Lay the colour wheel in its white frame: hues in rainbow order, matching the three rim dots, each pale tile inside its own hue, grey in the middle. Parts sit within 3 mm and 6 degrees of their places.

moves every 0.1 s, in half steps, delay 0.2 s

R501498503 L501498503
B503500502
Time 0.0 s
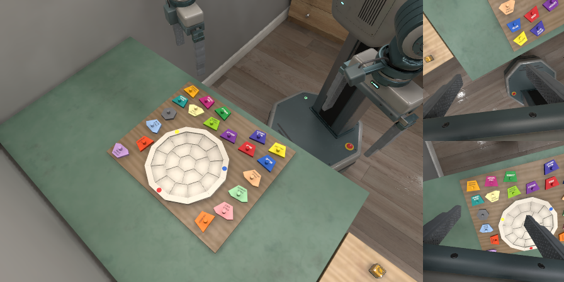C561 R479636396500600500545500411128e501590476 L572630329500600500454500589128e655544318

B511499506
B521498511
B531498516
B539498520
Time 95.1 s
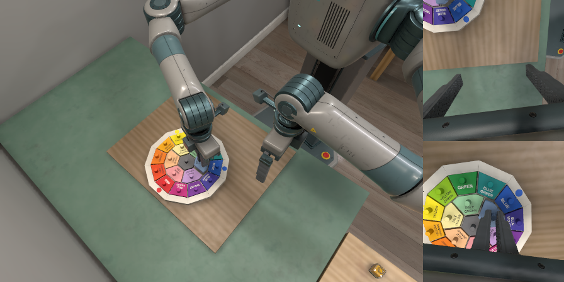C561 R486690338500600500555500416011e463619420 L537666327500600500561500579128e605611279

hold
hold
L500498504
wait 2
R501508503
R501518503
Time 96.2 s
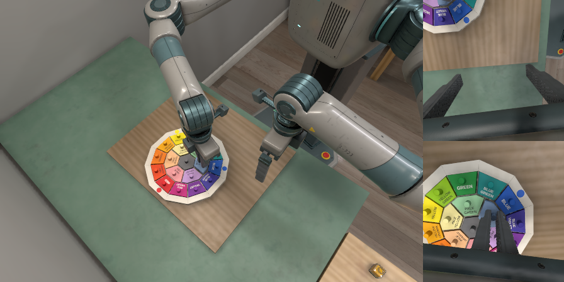C561 R486693339500600500555500416011e463621420 L536666328500600500561500579128e604611279

hold
hold
hold
R501496503
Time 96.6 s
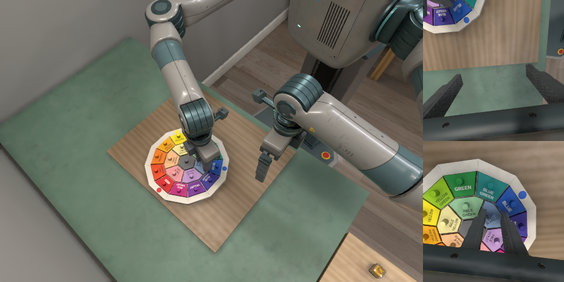C561 R486696339500600500555500416030e463622420 L536666328500600500561500579128e604611279

R501476503
R498454503
R491438506500500500505
R481432514500500500515
R470416521
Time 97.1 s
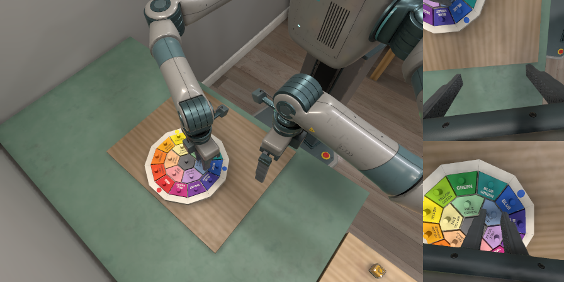C561 R486690339500600500555500416035e462618421 L536666328500600500561500579128e604611279

R458396528500500500528
R452382531 L501498503
R451378532500500500540
R451378532500500500540
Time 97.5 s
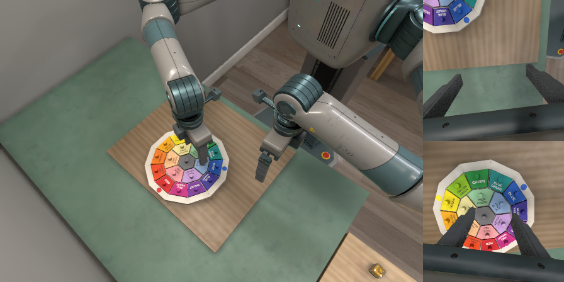C561 R479674343500600500555500416073e459609425 L536666328500600500561500579128e604611279

R452388531500500500525
R462422526
R474460519
R486488510
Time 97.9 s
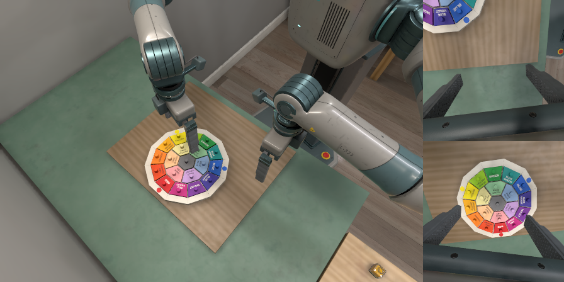C561 R471655347500600500555500416128e456599431 L536666328500600500561500579128e604611279

hold
hold
hold
hold
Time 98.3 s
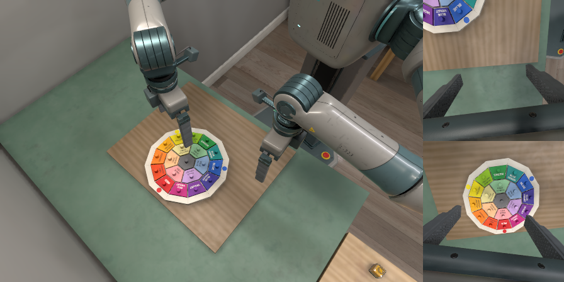C561 R469653348500600500555500416128e456598432 L536666328500600500561500579128e604611279

hold
hold
hold
hold
